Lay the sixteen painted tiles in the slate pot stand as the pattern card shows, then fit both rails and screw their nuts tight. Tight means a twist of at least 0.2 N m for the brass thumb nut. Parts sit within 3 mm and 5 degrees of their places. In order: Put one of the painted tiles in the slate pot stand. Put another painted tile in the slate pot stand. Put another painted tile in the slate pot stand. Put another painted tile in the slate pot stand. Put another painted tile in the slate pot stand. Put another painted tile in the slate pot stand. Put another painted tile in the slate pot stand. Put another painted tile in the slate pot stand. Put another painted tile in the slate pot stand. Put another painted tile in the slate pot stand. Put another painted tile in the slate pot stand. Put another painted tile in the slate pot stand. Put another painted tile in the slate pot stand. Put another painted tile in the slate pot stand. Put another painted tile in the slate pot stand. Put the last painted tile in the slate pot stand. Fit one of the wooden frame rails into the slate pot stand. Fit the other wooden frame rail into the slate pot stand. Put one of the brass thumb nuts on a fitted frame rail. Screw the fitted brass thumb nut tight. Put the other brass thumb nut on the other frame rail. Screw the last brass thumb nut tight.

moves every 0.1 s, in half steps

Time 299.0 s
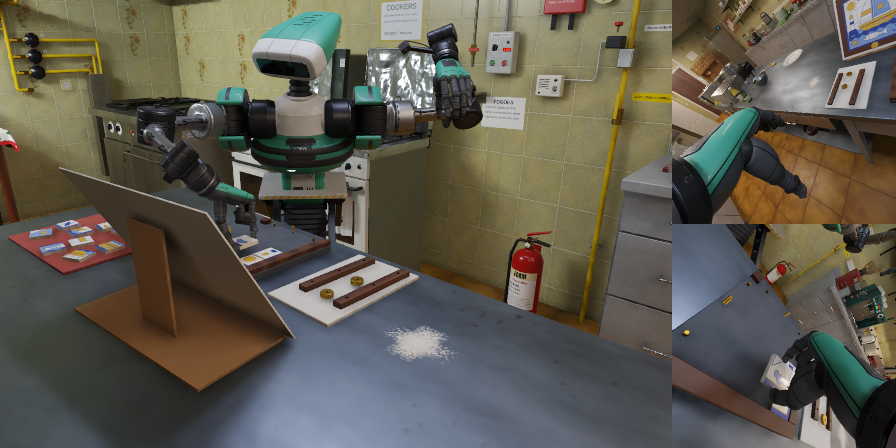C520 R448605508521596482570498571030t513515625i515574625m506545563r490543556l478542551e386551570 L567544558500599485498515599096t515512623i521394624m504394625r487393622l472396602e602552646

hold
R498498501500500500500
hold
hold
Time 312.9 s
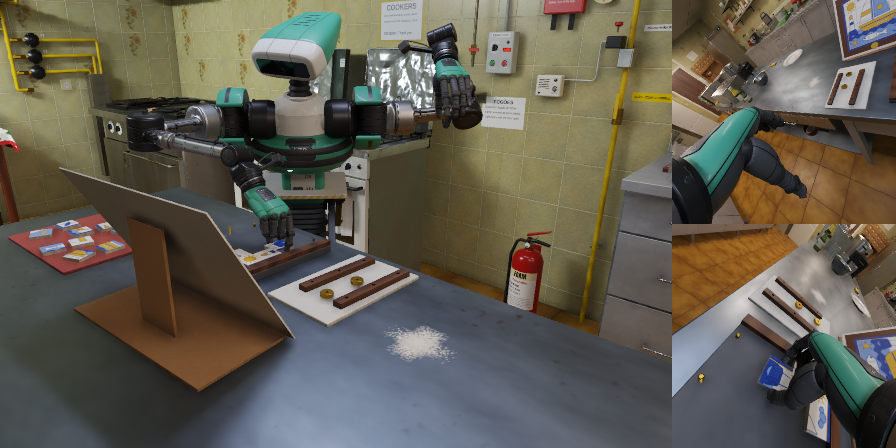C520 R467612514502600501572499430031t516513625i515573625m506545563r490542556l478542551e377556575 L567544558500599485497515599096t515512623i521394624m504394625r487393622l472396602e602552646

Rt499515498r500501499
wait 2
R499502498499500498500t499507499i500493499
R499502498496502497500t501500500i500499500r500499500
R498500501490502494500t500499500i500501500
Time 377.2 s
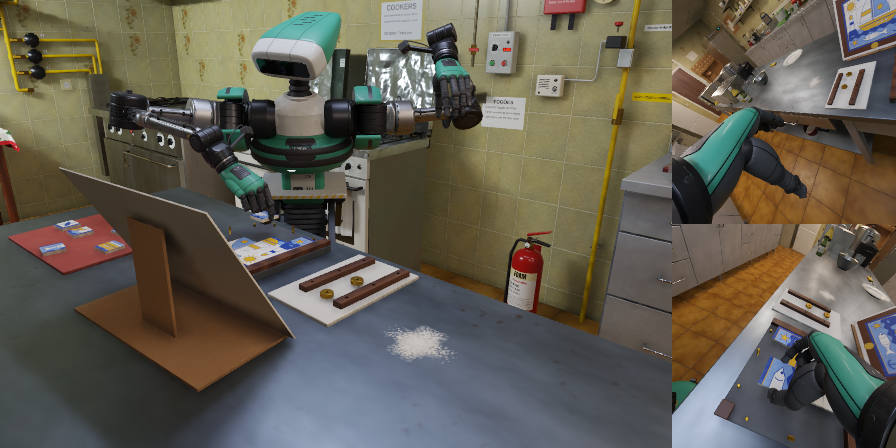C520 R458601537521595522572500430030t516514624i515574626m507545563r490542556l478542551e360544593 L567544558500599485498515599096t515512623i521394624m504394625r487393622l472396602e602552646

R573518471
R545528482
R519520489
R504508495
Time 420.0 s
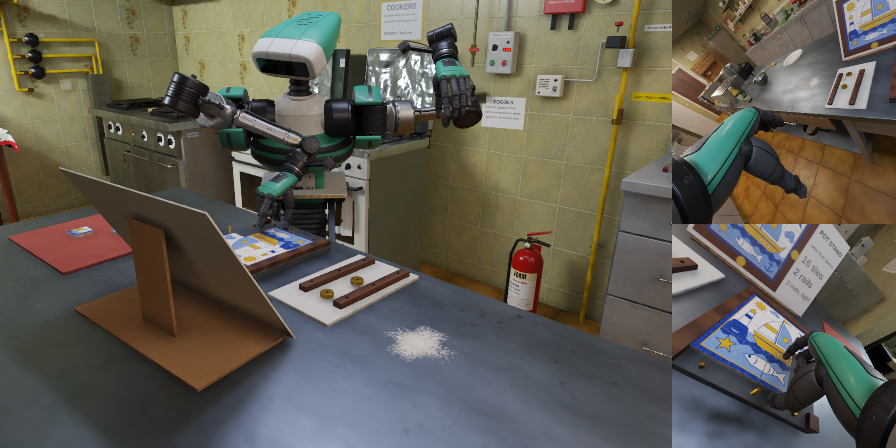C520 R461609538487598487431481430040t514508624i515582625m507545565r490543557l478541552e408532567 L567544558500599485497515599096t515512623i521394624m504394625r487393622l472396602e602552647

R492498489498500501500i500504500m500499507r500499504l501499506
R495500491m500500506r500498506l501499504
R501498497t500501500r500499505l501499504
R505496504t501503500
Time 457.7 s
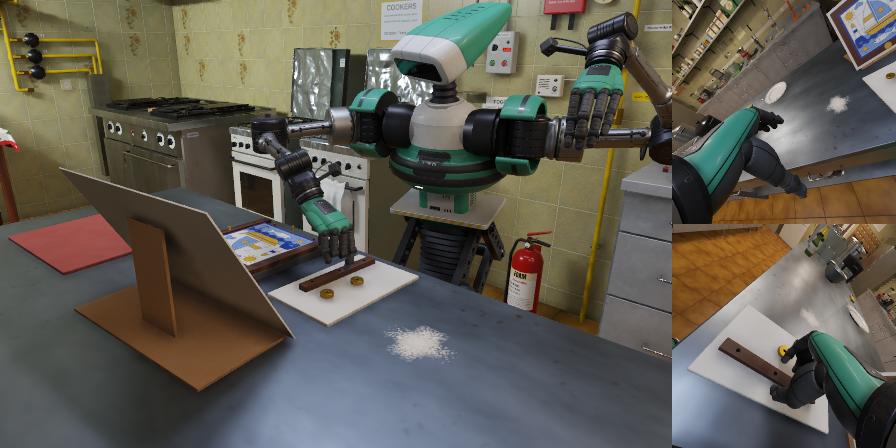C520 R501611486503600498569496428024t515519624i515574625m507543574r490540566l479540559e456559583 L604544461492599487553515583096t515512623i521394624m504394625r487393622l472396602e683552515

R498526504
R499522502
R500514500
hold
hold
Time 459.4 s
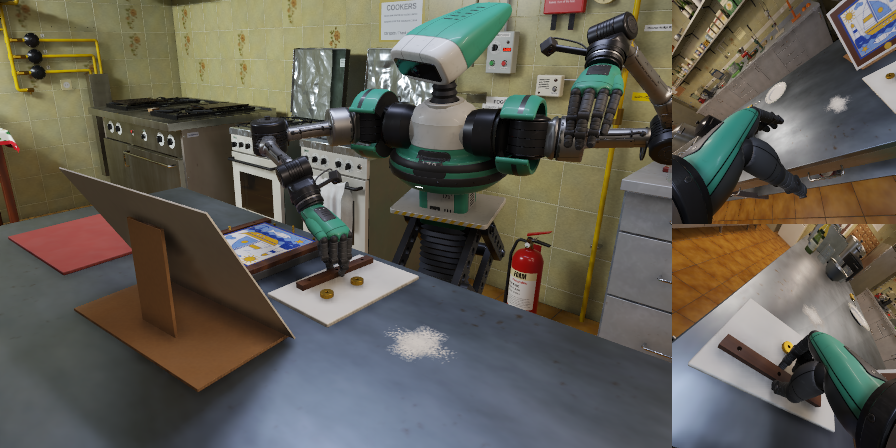C520 R500614486502600497568496427010t515527625i516560626m507543574r490540566l479540559e456561583 L604544461492599487553515583096t515512623i521394624m504394625r487393622l472396602e683552515

Rt501509497i501493497m500500499r500500499l500500499
Rt501514496i502489496m500500497r500500497l500500497
R500492500t501516496i502488496
R500472500t501515496i502488496m500500497r500500497
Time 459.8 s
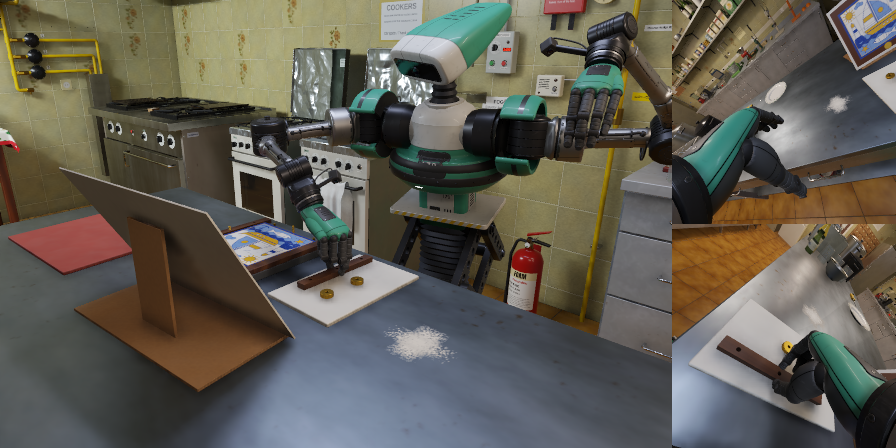C520 R500614486502600497568496427008t515529624i516560625m507543571r490540563l479540557e456561583 L604544461492599487553515583096t515512623i521394624m504394625r487393622l472396602e683552515

R491450504500510500500i502487495m500500497r500500497l501501498e495472511
R476440517501526498500m500500497l501501498e489462535
R464438526501534498500m500500497r500500497l500501498
R462438525500534500500
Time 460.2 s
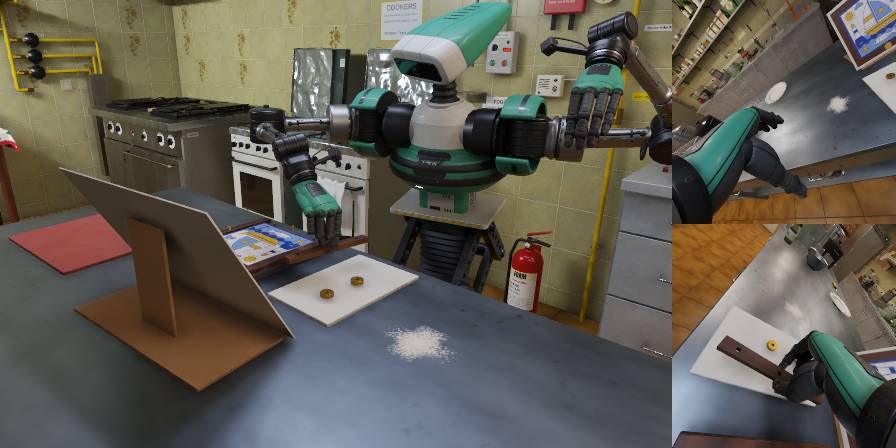C520 R494601490503600497553496415008t514529624i516560625m507543568r490540560l479541554e454555590 L604544461492599487553515583096t515512623i521394624m504394625r487393622l472396602e683552515

R473454518502526501500t502514496i502487496m500500497r500501497l500500498
R487478507502514501500
Rm500500497r500501498l500501498
hold
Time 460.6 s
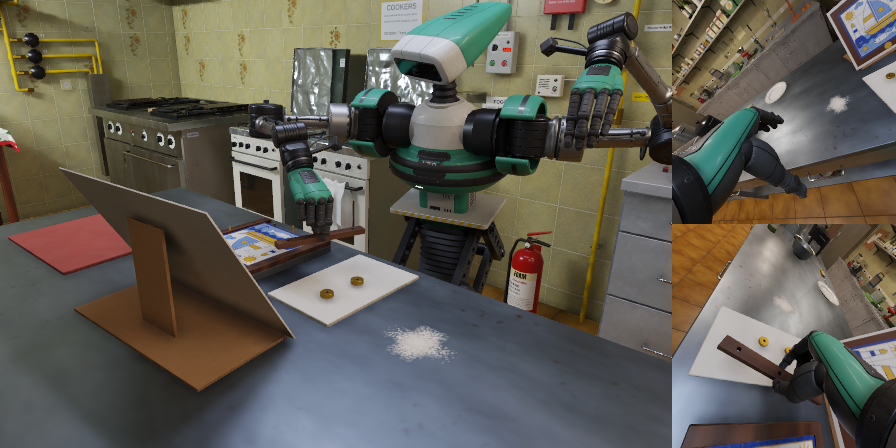C520 R492597491502600497545497411008t515529624i516560626m507543565r490541558l479541552e453552594 L604544461492599487553515583096t515512623i521394624m504394625r487393622l472396602e683552515

R500498500m500501498r499501499
B500502496
B498509485
Rt502513496m500501499r500501499l500500499 B496519469
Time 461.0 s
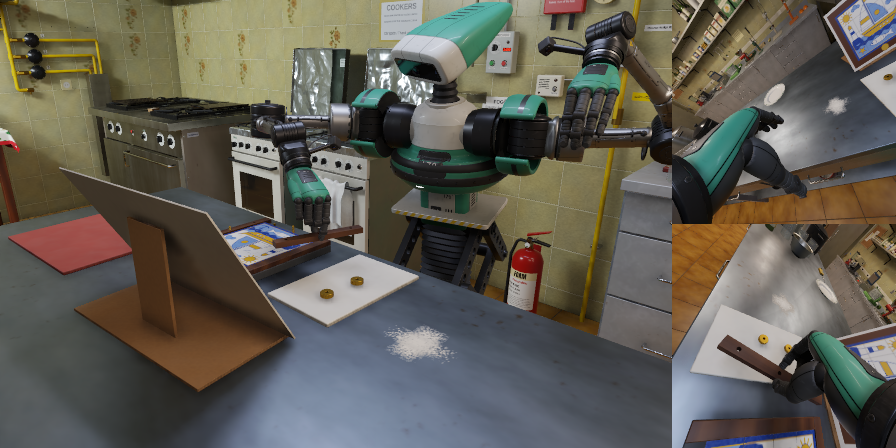C520 R490597493502600497542497409008t515529624i516560626m507544563r490542557l478542552e455552595 L602544459492599487556515582096t515512623i521394624m504394625r487393622l472396602e683552512

B494527454
R508498497500500500500 B494534442
B493538434
B493540431
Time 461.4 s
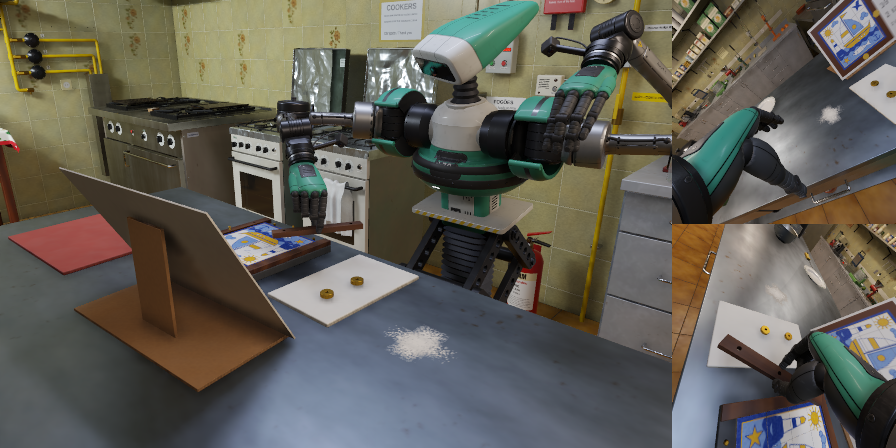C520 R490597504501600497525497403009t515529624i516560625m507545562r490542556l478542551e470552610 L593544451489599489569515570096t515512623i521394624m504394625r487393622l472396602e682552490

R498500499 B493539432
B494536438
B495531448
B496523461
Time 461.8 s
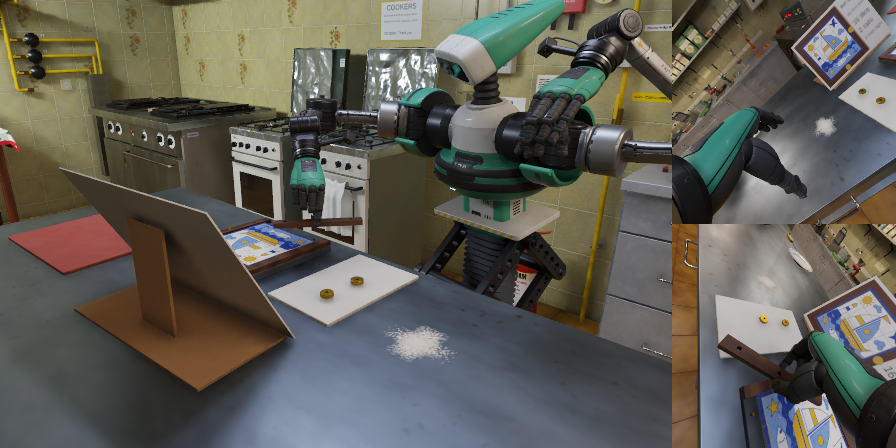C520 R489596513501600497510497401009t515529624i516560625m507545562r490542556l478542551e490552623 L584544444488599491580515559096t515512623i521394624m504394625r487393622l472396602e676552467

B497513477
hold
hold
hold
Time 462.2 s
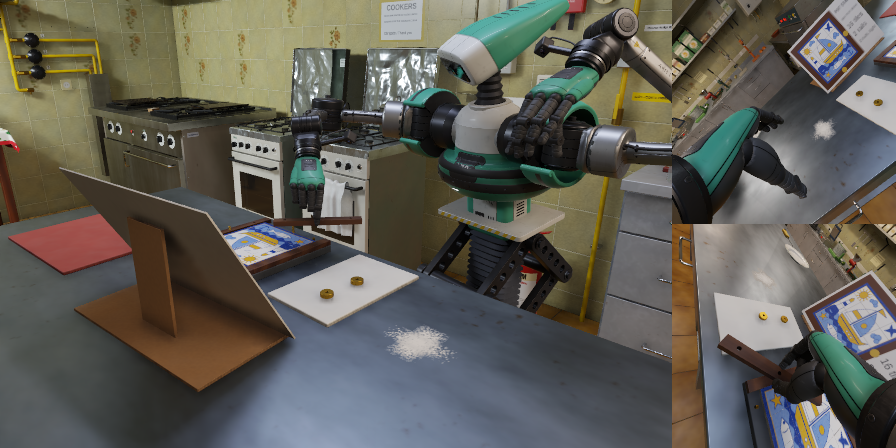C520 R489597516501600497506497400009t515529624i516560625m507545562r490542556l478542551e495552625 L580544444488599492582515555096t515512623i521394624m504394625r487393622l472396602e674552462

hold
hold
R495500508500508500500 B500500500
R486502523500520500500
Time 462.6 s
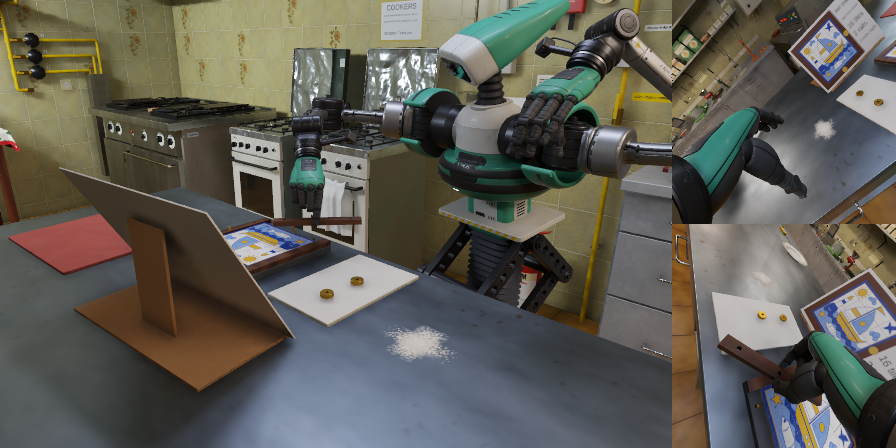C520 R488597517500600497501497400009t515529624i516560625m507545562r490542556l478542551e495552626 L580544443487599492582515555096t515512623i521394624m504394625r487393622l472396602e674552462

R473504540500538500500
R466506554500552500500
R462508562500560500500
R460508565500562500500
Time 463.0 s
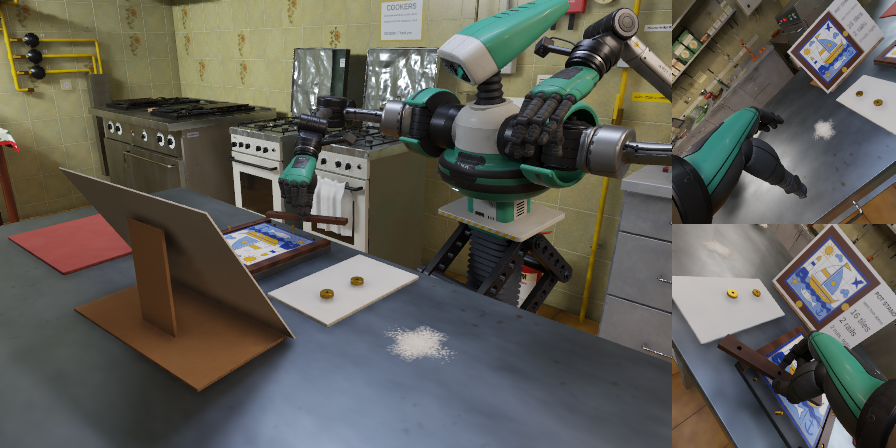C520 R480598529499600496463496407009t515529624i516560625m507545562r490542556l478542551e498551637 L580544444487599492582515555096t515512623i521394624m504394625r487393622l472396602e674552462

R462510564500560500500
R464514558502556500500
R473524542502542500500e509502517
R482530525502526500500e504504506
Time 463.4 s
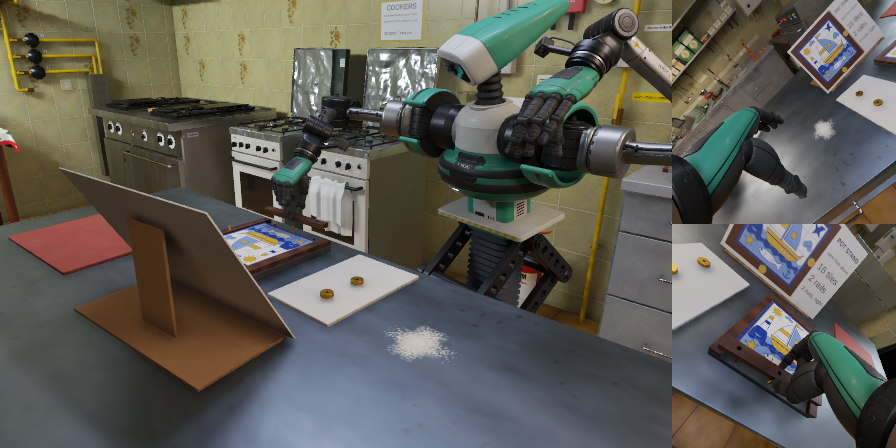C520 R473602540497600497433496426009t515529624i516560625m507545562r490542556l478542551e501552644 L580544444488599492582515555096t515512623i521394624m504394625r487393622l472396602e674552462

R491522511502512500500e502500504
hold
hold
hold
hold
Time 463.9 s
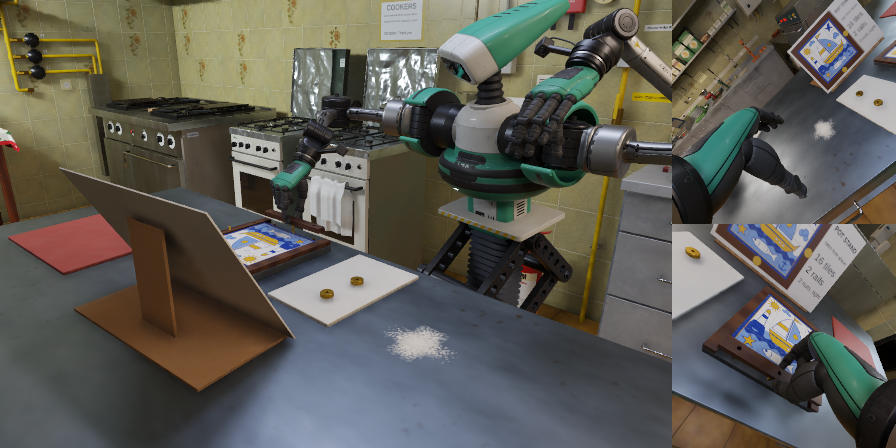C520 R473604541497600498430496428009t515529624i516560625m507545562r490542556l478542551e501552645 L580544444487599492582515555096t515512623i521394624m504394625r487393622l472396602e674551462

R500502500498502500500
R500506502498504502500
R500508502
R500508502
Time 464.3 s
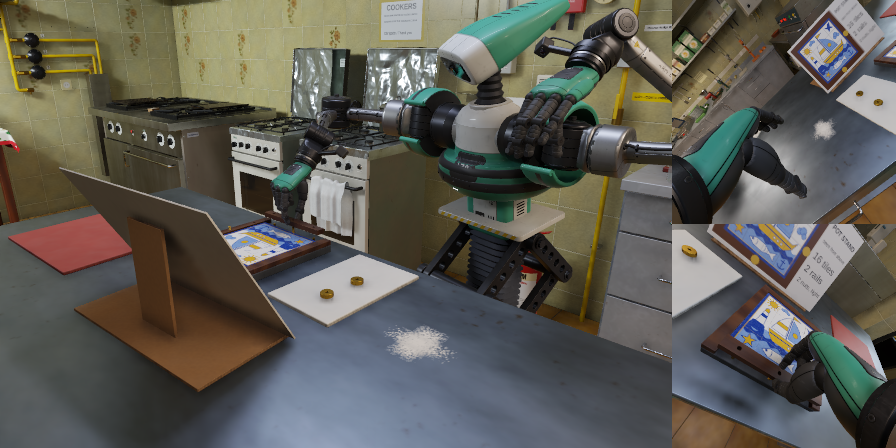C520 R473605541496600497429495430009t515529624i516560625m507545562r490542556l478542551e502553645 L580544443487599492582515555096t515512623i521394624m504394625r487393622l472396602e674551462

R500510500
R500510500
R500510500
R500512500
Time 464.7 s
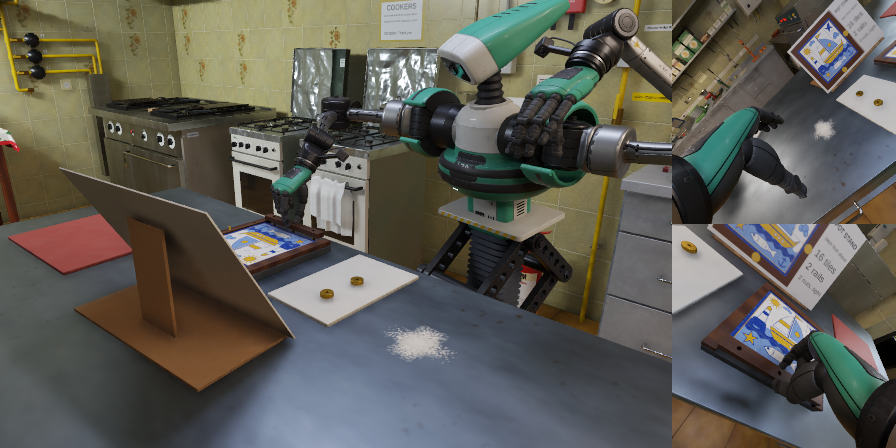C520 R473608541496600497429495430009t515529624i516560625m507545562r490542556l478542551e502554645 L580544443487599492582515555096t515512623i521394624m504394625r487393622l472396602e674551462

R500512500
R500508500
R500504500
hold
hold
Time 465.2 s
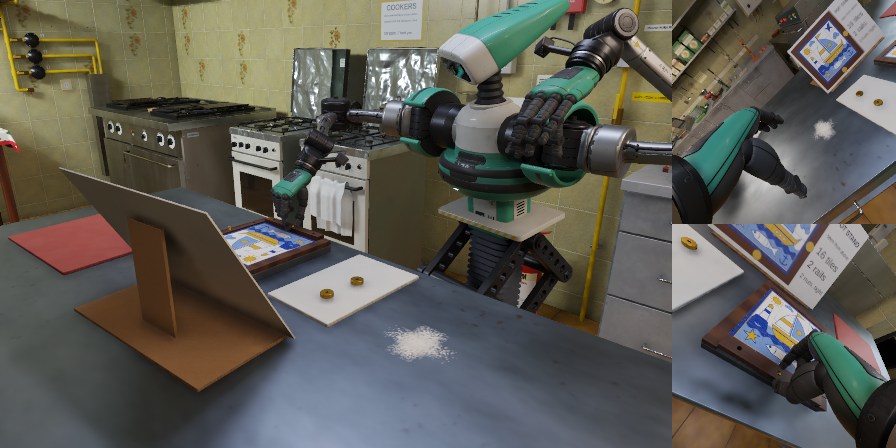C520 R472609541496600497429495430009t515529624i516560625m507545562r490542556l478542551e501554645 L580544444487599492582515555096t515512623i521394624m504394625r487393622l472396602e674551462

Rt501507499i501493498
R500500500t500499500i500499500
R500498500i500501500
R500496500t500499500i500502500
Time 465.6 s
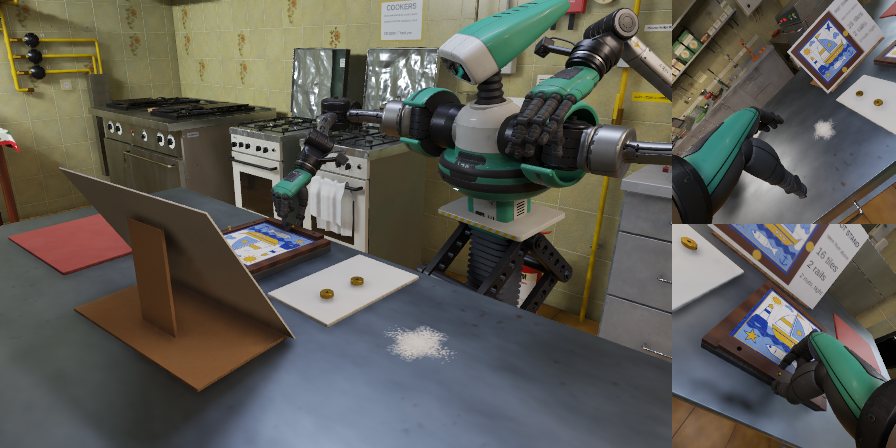C520 R473609541496600497429495430011t515527625i516560626m507545562r490542556l478542551e501554645 L580544443487599492582515555096t515512623i521394624m504394625r487393622l472396602e674551462

R500488500t500499500i500503500
R500478500t500498500i499503500
R500464500t500494500i499509500m500499504r500500503l500499503
R502458500t500496500r500499504
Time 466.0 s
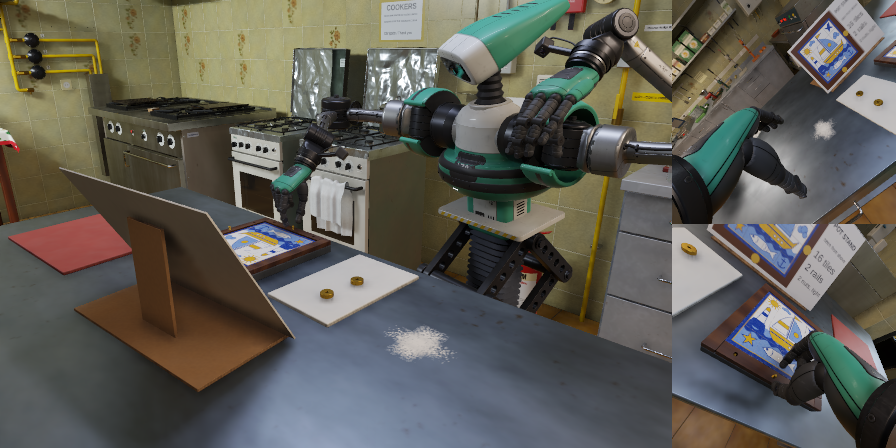C520 R472605541496600497429495430016t515525625i515565626m507545563r490542557l478542551e502553645 L580544443487599492582515555096t515512623i521394624m504394625r487393622l472396602e674551462

R500470502m499499508r500498508l501498506
Rl501499503
R500498500m500500503l500500503
Rm500500502r500500502l500500502
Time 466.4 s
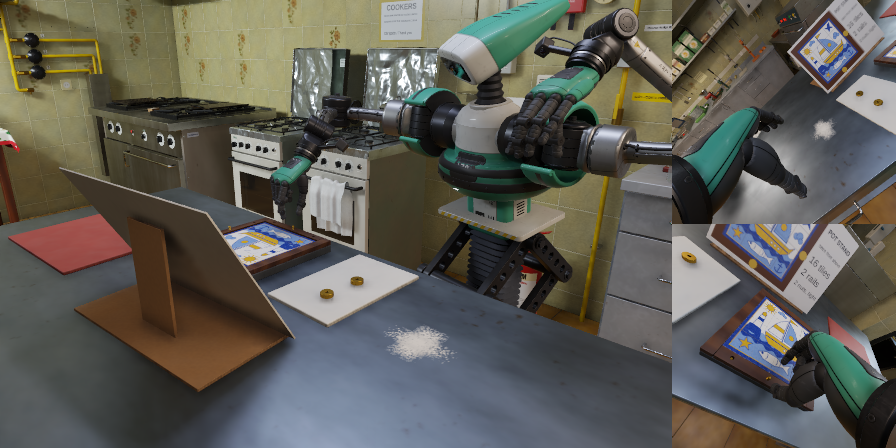C520 R472601541496600497429495430021t515522625i515571626m506544570r490540564l478540556e502552645 L580544443487599492582515555096t515512623i521394624m504394625r487393622l472396602e674551462

Rm500500502r500500502
hold
Rm500500502l500500501
Rt500497501i501505501m500500505
Rt500486502i502515502m499504523
Rt500475500i504526500m498525543l501499501
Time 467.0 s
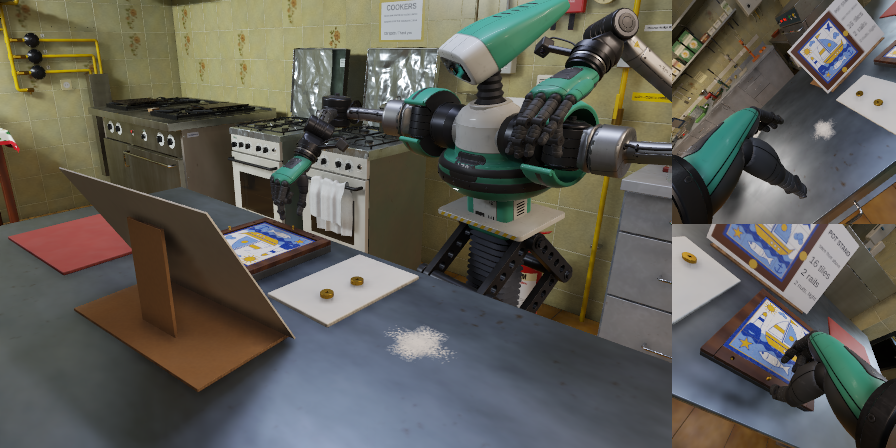C520 R473601541496600497429495430028t514518626i516578627m506543580r490540566l478540559e502552645 L580544443487599492582515555096t515512623i521394624m504394625r487393622l472396602e674551462

Rt501471497i505524498m499548546
Rt501479497i506519497m501557529
Ri505510498m502536509
Rt500496499m501520500
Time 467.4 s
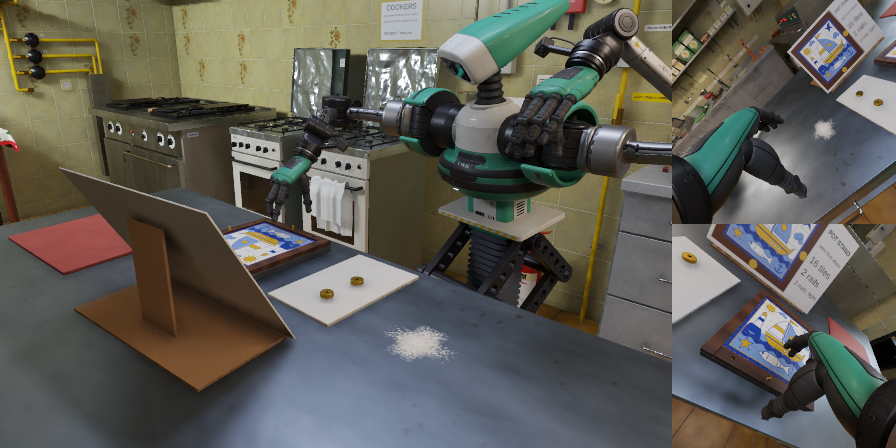C520 R473601541496600497429495430096t515489623i522605624m506599626r490540566l479539560e502552645 L580544443487599492582515555096t515512623i521394624m504394625r487393622l472396602e674551462

hold
hold
hold
R509492485500490500500t500508502i500497501m500497500
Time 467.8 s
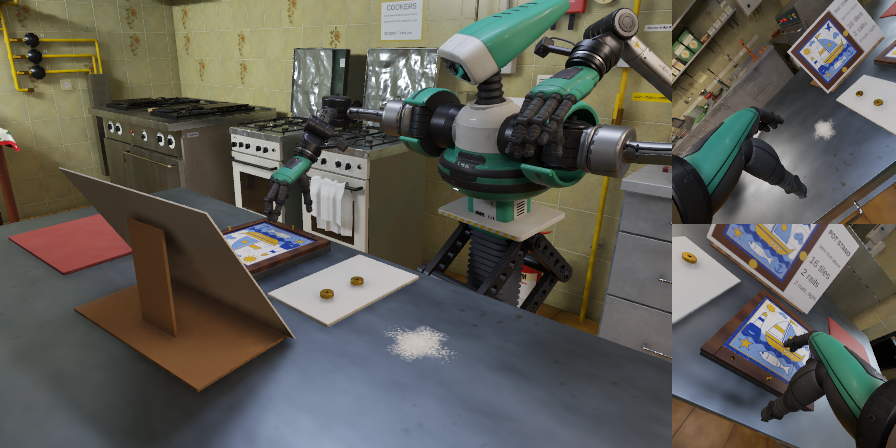C520 R473601541496600497429495430096t515488623i523606624m506606625r490540566l479539560e502552645 L580544443487599492582515555096t515512623i521394624m504394625r487393622l472396602e674551462

R520486465500478500500t500513501i500492501m500491500
R534488436500462500500t500516501i500489501m500488500
R548496409500446500500t500512500i500488500m500488500e472492436
R559500394500436500500t500511500i500489500m500488500e469492418
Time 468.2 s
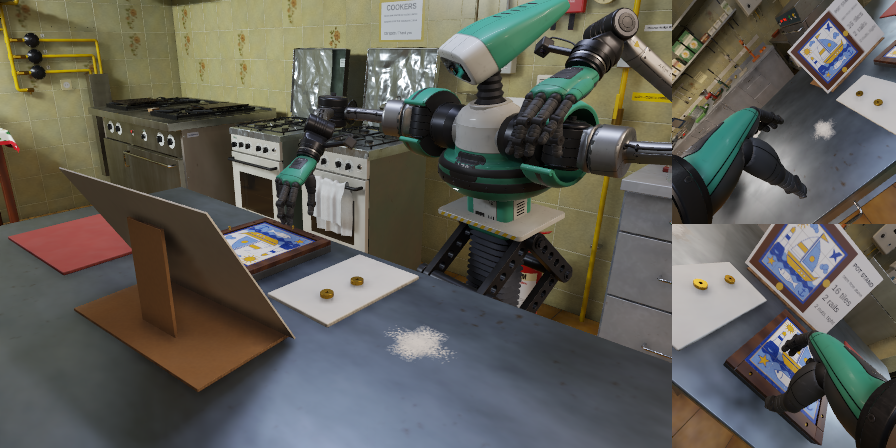C520 R480599528498600497451496413075t515504624i523594626m506594625r490540566l479539560e498551636 L580544444488599491582515555096t515512623i521394624m504394625r487393622l472396602e674552462

R562500388500432500500t500513500i500489500m500488500e472496406
R564498388500432500500t500512500i500489500m500488500e477504394
R564496388500432500500t500504500i500489500m500489500e484510383
R564500386500432500500t500502500i500495500m500495500e494516377
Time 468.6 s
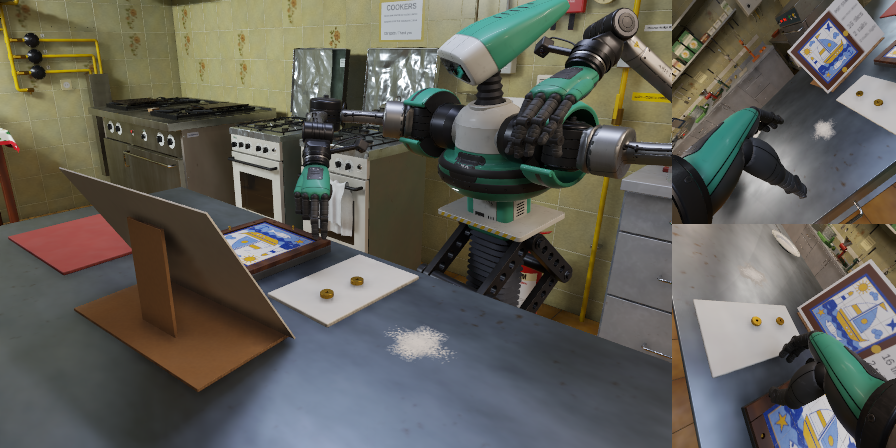C520 R494599504500600498500498400048t515517624i523580626m506580625r490540566l479539560e493551614 L580544444488599492582515555096t515512623i521394624m504394625r487393622l472396602e674552462

R562504386500432500500t500502500i500496500m500496500e507524370
R559524390500434500500t500503500r500500499e519534363
R557546402500440500500t499500500r500501500e533542370
R541548427498456500500t500502500i500498500m500498500r500501500e533538402
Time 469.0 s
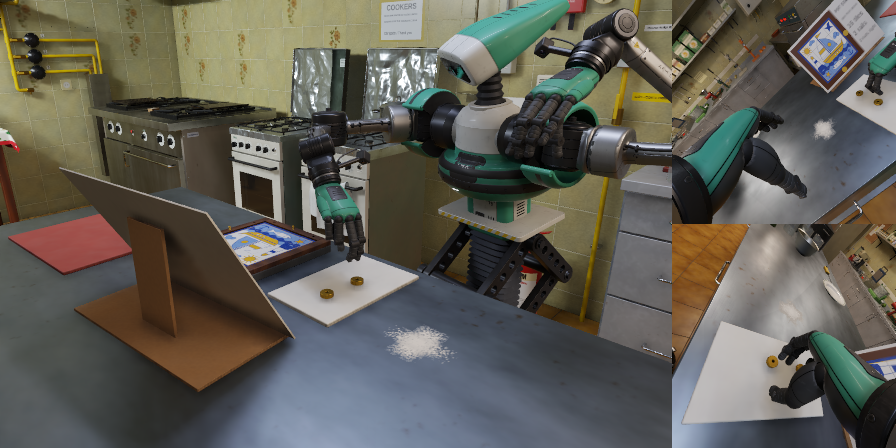C520 R507605481501600500547499412043t515518625i523576626m506576625r490540566l479539560e498558585 L580544443488599492582515555096t515512623i521394624m504394625r487393622l472396602e674552462

R525536456498472500500t500501500i500499500m501500500r500500501
R511522483t500501500
R504504496
R500500500498500502500
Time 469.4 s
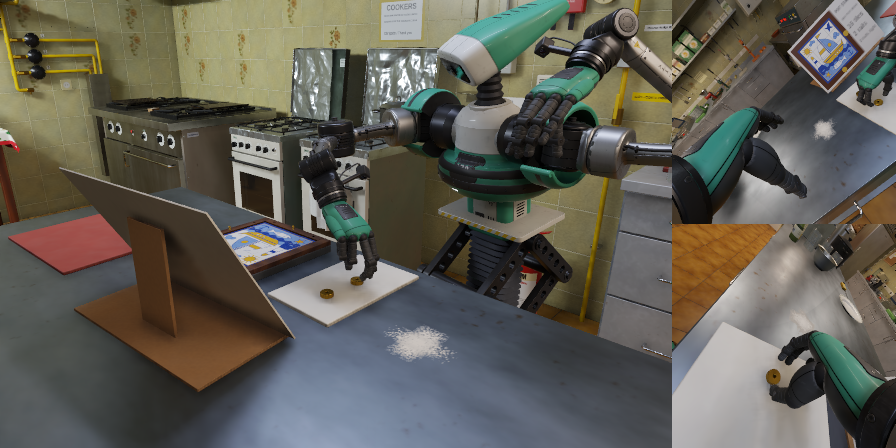C520 R511610475502600499557498418042t515519625i523575626m507576625r490540567l479539560e501562577 L580544443487599492582515555096t515512623i521394624m504394625r487393622l472396602e674552462

Rr500500499
hold
hold
R500498502
R500500502t500503500i500497500m499497500
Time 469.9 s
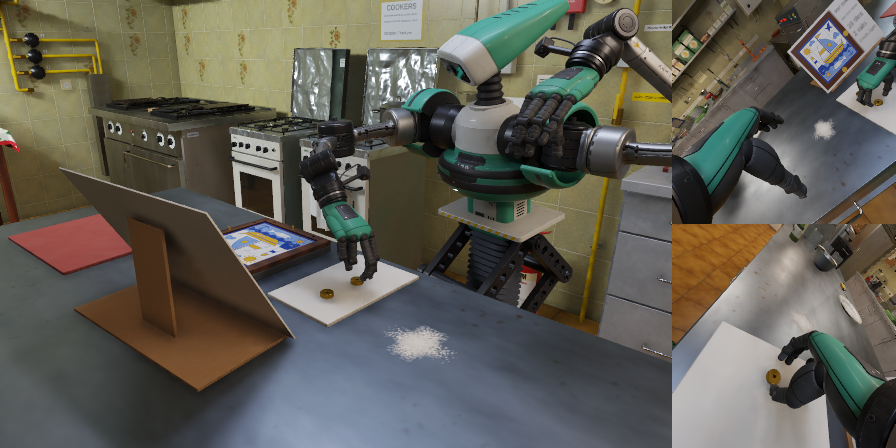C520 R511610475501600499558498418042t515519625i523575626m507576625r490540566l479539560e501562577 L580544443487599492582515555096t515512623i521394624m504394625r487393622l472396602e674552462

R500508504502500500500t500505500i500494500m499495500
R498516506t500505500m500495500
R498520504t500505500i500494500m500495500
R500520502t500505500i500494500m500495500
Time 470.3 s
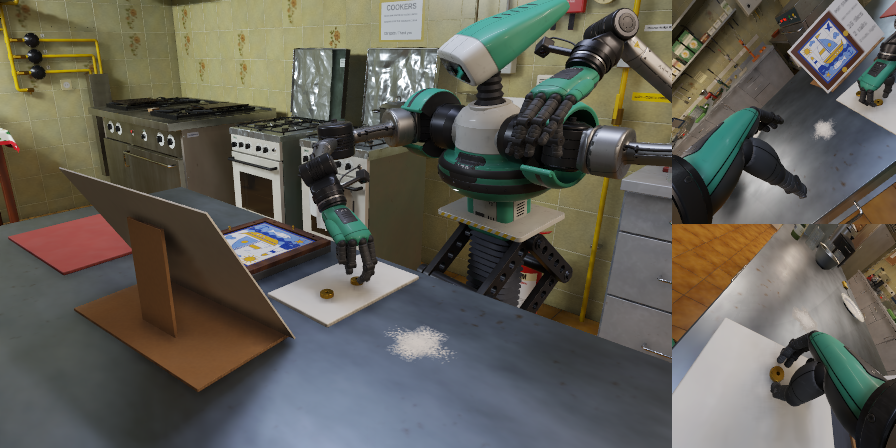C520 R510613476501600500558499418031t515524625i523569626m506570625r490540566l479539560e501563577 L580544443487599492582515555096t515512623i521394624m504394625r487393622l472396602e674552462

R502512500t500505500i500494500m500495500
Rt500505500i500494500m500495500
R500500500t500505500i500494500m500495500
Rt500500499i500499500m500495500
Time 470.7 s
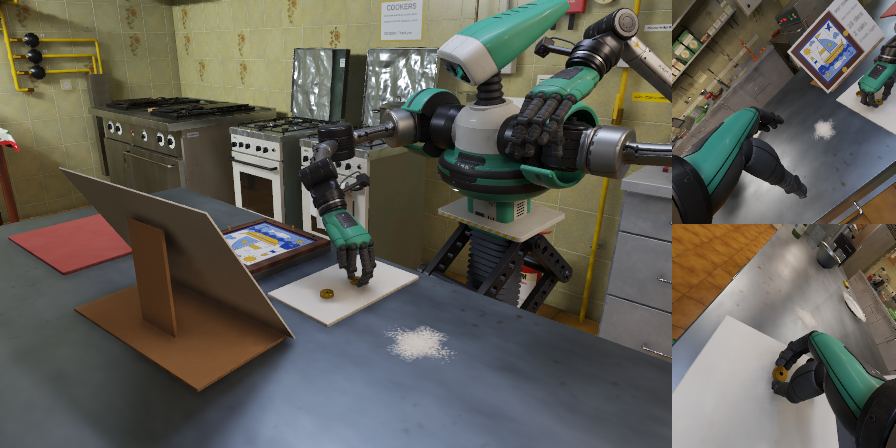C520 R511614476501600500558499418021t515528625i524563626m506565626r490540566l479539560e501564577 L580544443487599492582515555096t515512623i521394624m504394625r487393622l472396602e674552462

Rt500504499i500497499m500498499
Rt501510497i499495498m500497498r500500498l500501498
Rt501512497r500500497l501500497
Rr500500497l501500497
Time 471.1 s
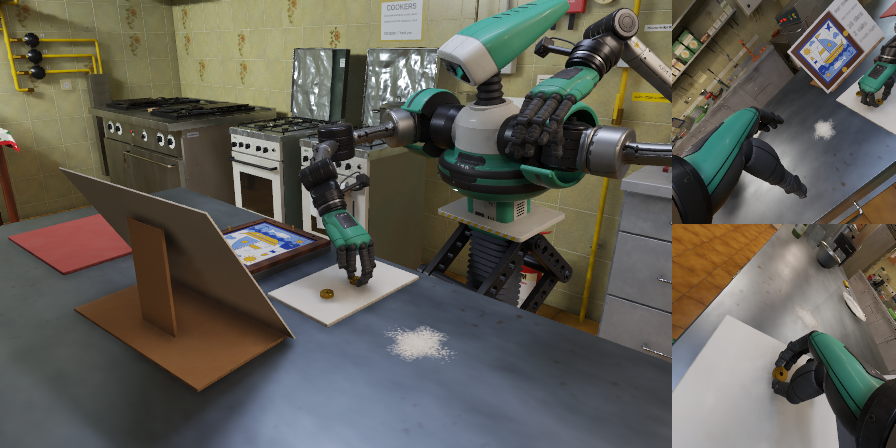C520 R510614476501600500558499418019t515529624i524562626m506564625r490540564l479539558e501564577 L580544443487599492582515555096t515512623i521394624m504394625r487393622l472396602e674552462

Ri499495499m500496499r500500497l501500497
R500496500t500509498i499494498r500500497
R500478500r500500497l500500498
R498456504500498500500r500500497l500500498
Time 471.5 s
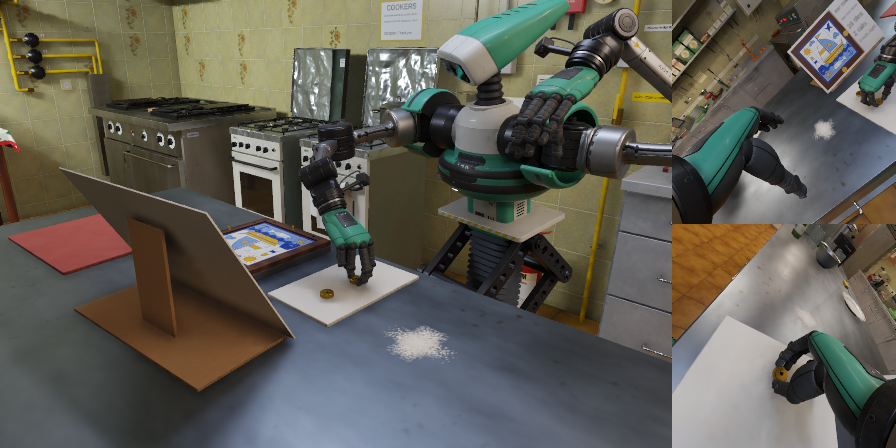C520 R510613476501600500558499418019t515529624i523562626m506564625r490540561l479539555e501563577 L580544443488599492582515555096t515512623i521394624m504394625r487393622l472396602e674552462

R491444517500492500500
R482442537500486500500t501510498r500501497l500501498e488474523
R464452566500476500500e483480543
R450466589500468500500t502512497m500495498e480492553
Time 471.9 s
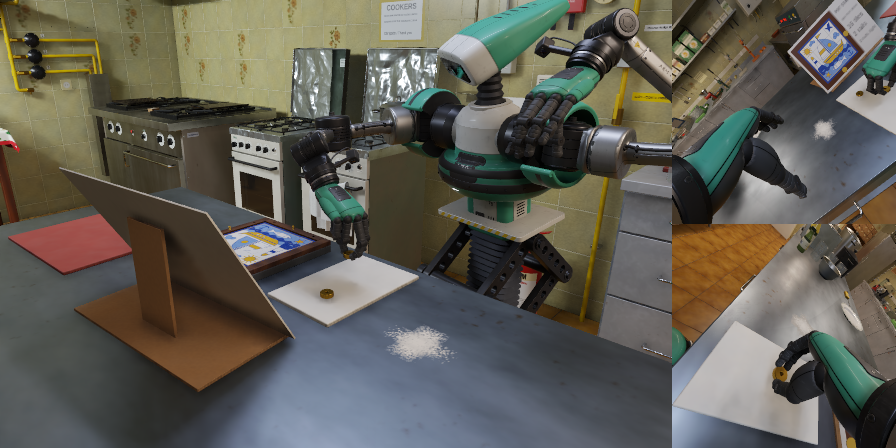C520 R506601484501600499566499425019t515529624i524562625m506564625r491541558l479540552e499559583 L580544443487599492582515555096t515512623i521394624m504394625r487393622l472396602e674552462

R441482604500462500500t502513496i499494498r499501499l500501499e480504559
R439494610500460498500t502514496i499493498m500494497e484508557
R438502612502458498500r499501499l500501499e489506551
R438500612502458500500r500501499e491502545
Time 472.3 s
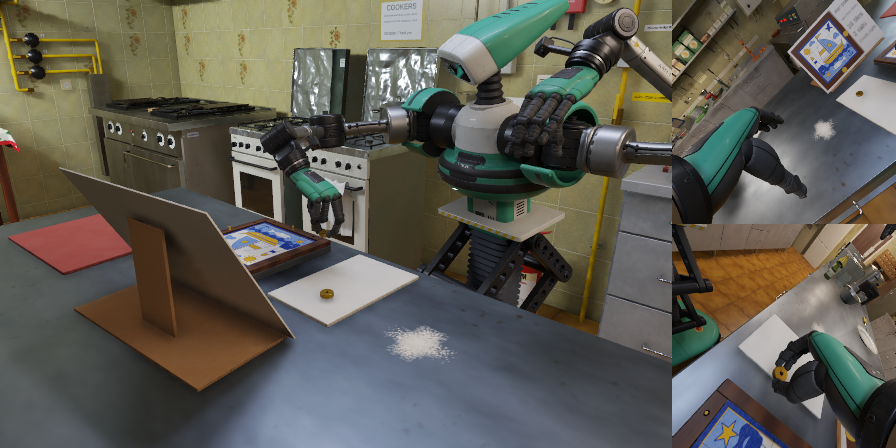C520 R493599506502600499585498447018t516530624i524562626m506564625r490541557l478541551e495559595 L580544443487599492582515555096t515512623i521394624m504394625r487393622l472396602e674551462

R438502612502458500500r500502499e493502542
R439502610502458498500e496498536
R441504606502460498500e496496530
R447508597502464500500e498498528
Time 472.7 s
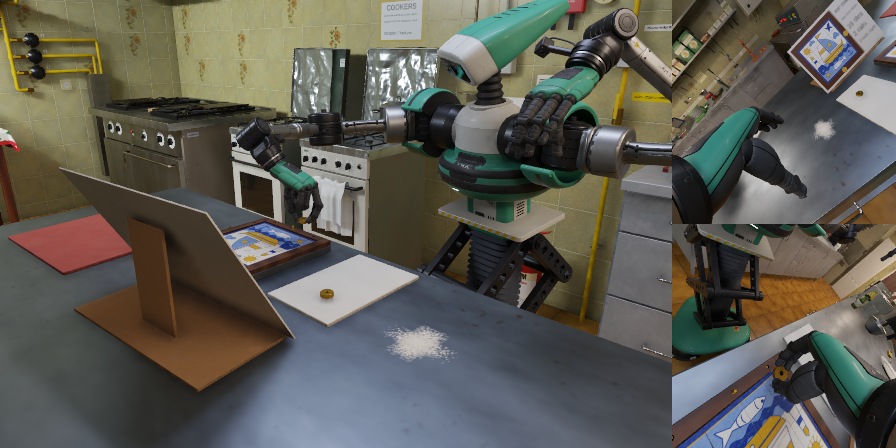C520 R480599530503600499597497474018t516530624i524562626m507564625r490543556l478542551e493559604 L580544443488599492582515555096t515512623i521394624m504394625r487393622l472396602e674552462

R461520572502474500500
R475530544504484500500
R489522521504492500500
R497508508502496500500
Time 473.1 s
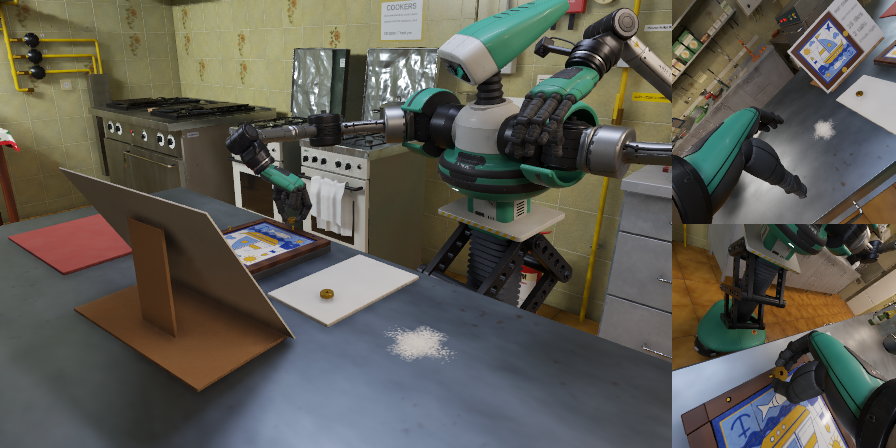C520 R473604540503600501599497488018t516530624i524562626m507564625r490543556l478542551e493561607 L580544444487599492582515555096t515512623i521394624m504394625r487393622l472396602e674552462

hold
R500500500
hold
hold
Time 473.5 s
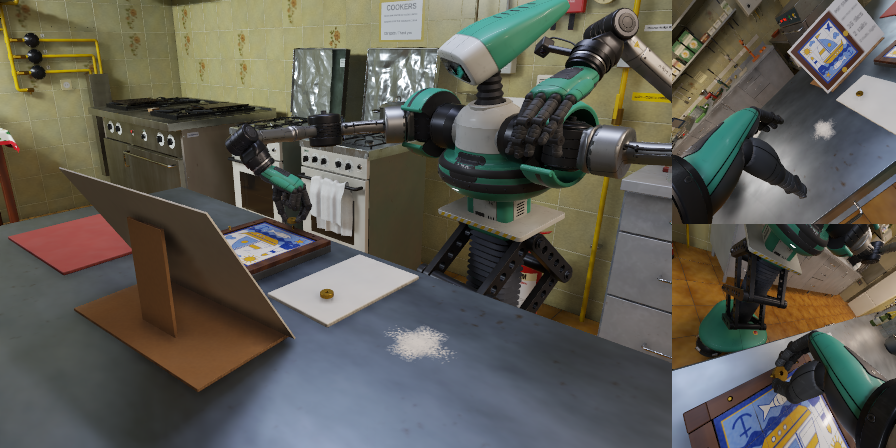C520 R473604540503600501599497489018t516530624i524562626m507564625r490543556l478542551e493561607 L580544443487599492582515555096t515512623i521394624m504394625r487393622l472396602e674552462

hold
R502504502500500498500
R502508504498500496500
R500510504
R500508502
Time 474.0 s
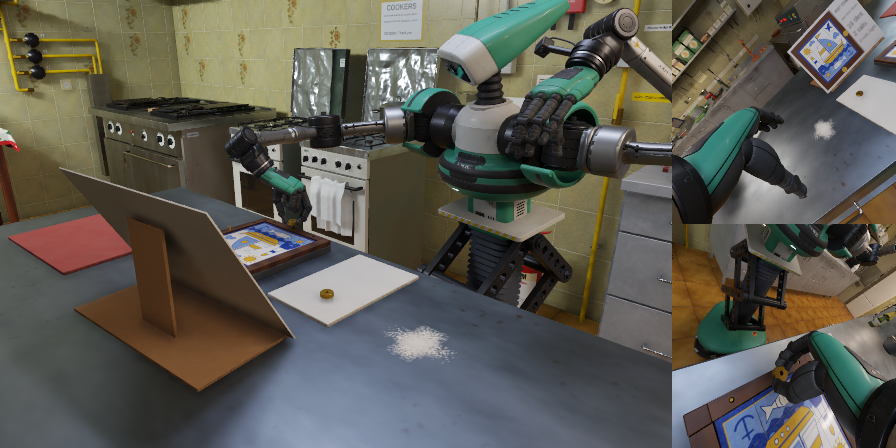C520 R474605541505600500599496489018t516530624i524562626m507564625r490543556l478542551e493562607 L580544443487599492582515555096t515512623i521394624m504394625r487393622l472396602e674552462

R500508502
R500508500
R500508500
R500506500500502500500
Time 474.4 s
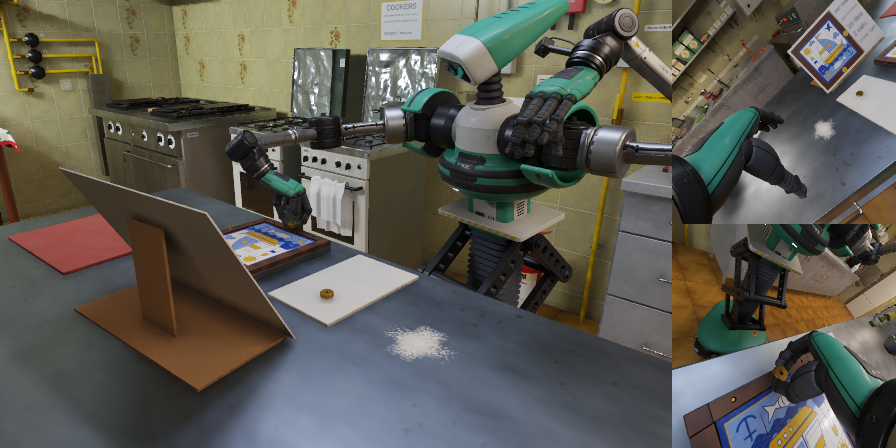C520 R474607541504600500599496489018t516530624i524562626m507564625r490543556l478542551e493563607 L580544444487599492582515555096t515512623i521394624m504394625r487393622l472396602e674552462

R500504502500508500500
R500502502500520500500
R500502502500544500500
R502502502500566500500e505502573
